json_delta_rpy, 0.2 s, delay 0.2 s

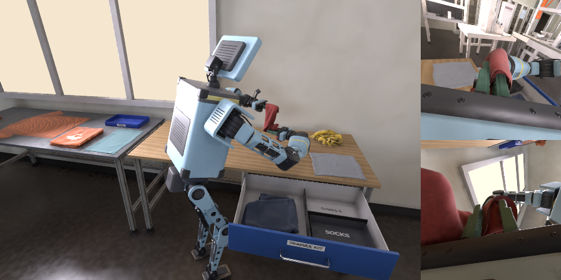R 472 9 386, -37 93 -2, -93 -37 0, 30. L 490 37 524, 36 -93 -5, -93 -36 1, 6. Base. Camera -472 -1144 1031, 36 82 -44, 91 -42 -3

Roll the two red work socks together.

{"right": {"position": {"x": 3.6, "y": -11.8, "z": 1.6}, "rotation": {"roll": -1.4, "pitch": -1.2, "yaw": -0.7}}, "left": {"grip": 0.05}}
